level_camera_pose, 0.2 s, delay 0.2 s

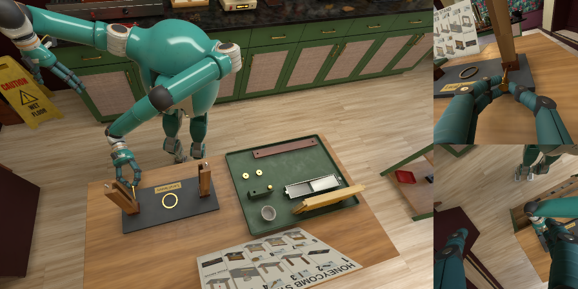R -511 536 556, 0 100 0, 98 0 -19, 126, tips 0 -75 146, 12 74 147, -12 74 147. L -304 838 317, 40 31 -86, -91 27 -32, 7, tips 0 12 146, 12 -14 147, -12 -11 147. Base. Camera 1742, 5 85 53, 100 -6 0
R372634389500600500598500481126t500500500i500500500m500500500 L424709329540531414409527468007t500500500i500500500m500500500 B500500500

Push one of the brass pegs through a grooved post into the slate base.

L423709326538531413409527469000t500492497i500507497m500505498
